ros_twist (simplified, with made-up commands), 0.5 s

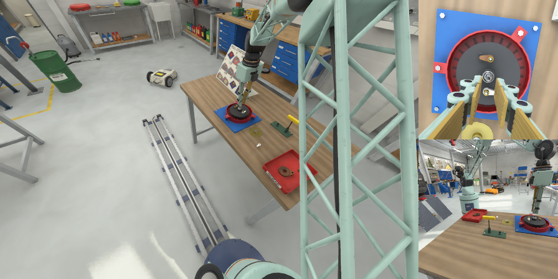R 812 499 129, 0 0 -100, 90 -44 0, 24. Base. Camera 41 251 697, 52 35 -78, 55 -83 0

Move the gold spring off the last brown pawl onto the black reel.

twist: {linear: {x: 0.028, y: 0.061, z: -0.040}, angular: {x: 0.00, y: 0.00, z: 0.00}}
gripper: {position: 0.024}
cmd_vel: {linear: {x: 0.000, y: 0.000}, angular: {z: 0.000}}
